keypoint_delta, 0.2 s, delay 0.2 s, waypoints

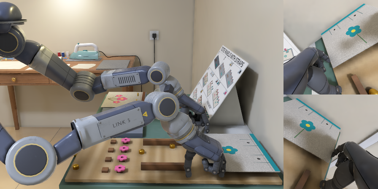R 162 438 686, 3 99 11, 100 -2 -5, 47, tips 15 4 124, 15 89 126, 6 44 74, -10 40 66, -21 39 59. L 171 436 929, 2 99 -10, -100 2 4, 47, tips 15 -4 125, 15 -89 125, 7 -44 74, -9 -41 66, -21 -39 59. Base. Camera 473, 0 30 95, 100 1 0

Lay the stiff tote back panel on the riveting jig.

R479497504494500499503500498t500500500i500499500r500500500l500500500 L479497500503500499494501499t500499500i500501500m500500499r500500500l500500500 B500499500
